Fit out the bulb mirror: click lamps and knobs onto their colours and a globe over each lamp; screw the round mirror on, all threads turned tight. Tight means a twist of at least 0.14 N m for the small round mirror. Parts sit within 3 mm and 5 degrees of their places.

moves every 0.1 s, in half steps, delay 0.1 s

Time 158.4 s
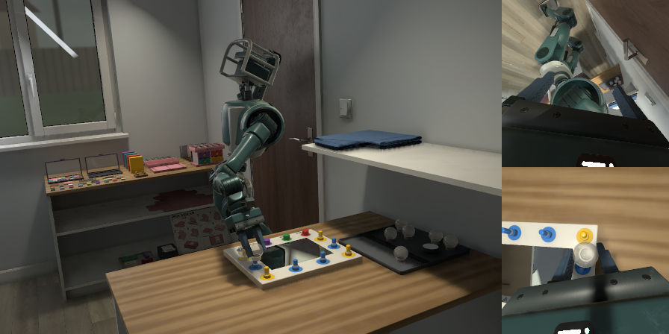C512 R500633559533587462425500434042e470595652 L499552851522582447589461477110e526486820

R535512465
R531520464
R519530478
R505536493
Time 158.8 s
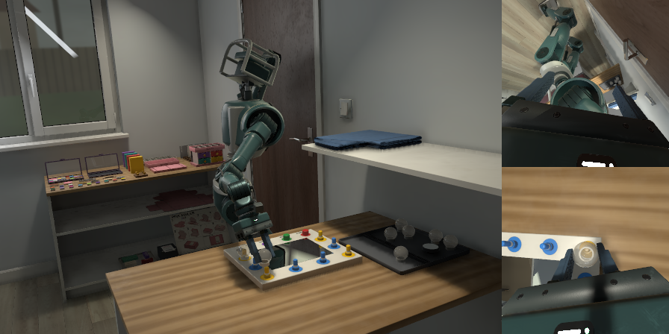C512 R507636551533587463425500434042e477593646 L499552851522581447589461477110e526486820

R498530500
R500520502
R500516500
R500516500
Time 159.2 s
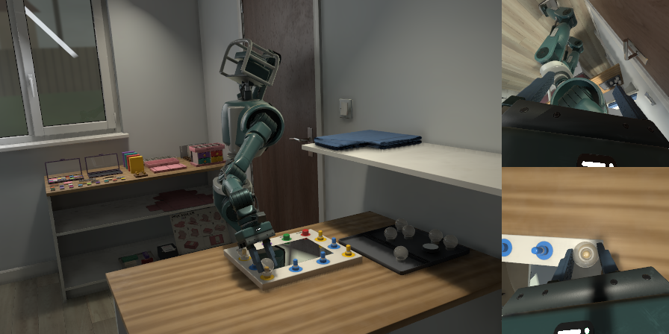C512 R508642551533587462425500434042e479594646 L499552851522581447589461477110e526486820

R500514500
hold
R500504502
hold
R500506502
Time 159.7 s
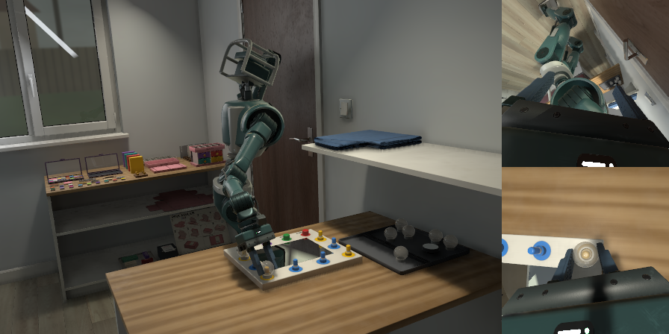C512 R508644550533586462425500434042e480594646 L499552851522581447589461477110e526486820

R495516503504500503500
R491528505506502503500
R489538507507502505500
R487548508
R487550508
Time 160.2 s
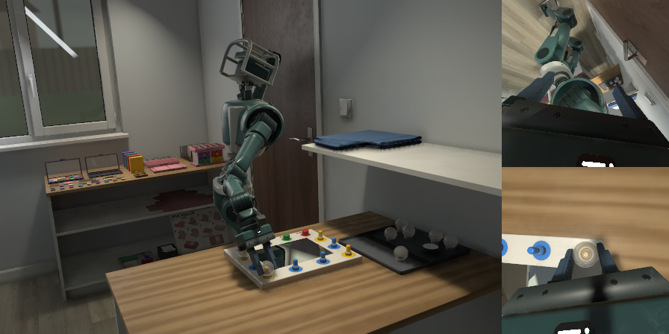C512 R508644551532587462425499434042e480594645 L499553852522581446589461477110e526485820

R487548508510504503500
hold
hold
hold
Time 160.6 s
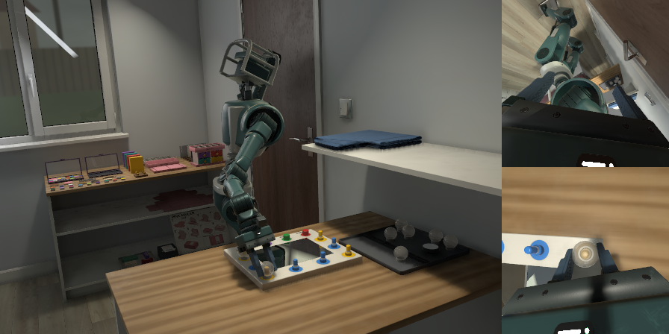C512 R508645551532587462425499434041e480594645 L499553852522581446589461477110e526485820

R493528505506502503500e508508501
R497514504504500501500e506508501
R500504502504500499500
R502498500502500498500
